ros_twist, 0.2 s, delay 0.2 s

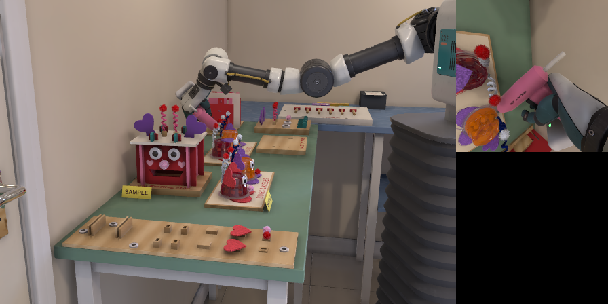R 630 -495 101, -23 -55 -80, 91 16 -38, 0, tips 17 19 124, 20 32 95, 6 35 95, -8 23 73, -17 28 89. Base. Camera 774 1088 434, -14 -95 -27, -99 15 0

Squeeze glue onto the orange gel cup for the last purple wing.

twist: {linear: {x: -0.013, y: -0.019, z: -0.035}, angular: {x: -0.01, y: -0.06, z: 0.07}}
gripper: {position: 0.000}
thumb: {thumb_x: 0.000, thumb_y: 0.000, thumb_z: 0.000}
index: {index_x: 0.000, index_y: 0.000, index_z: 0.000}
middle: {middle_x: 0.000, middle_y: 0.000, middle_z: 0.000}
ring: {ring_x: 0.000, ring_y: 0.000, ring_z: 0.000}
little: {little_x: 0.000, little_y: 0.000, little_z: 0.000}
cmd_vel: {linear: {x: 0.000, y: 0.000}, angular: {z: 0.00}}
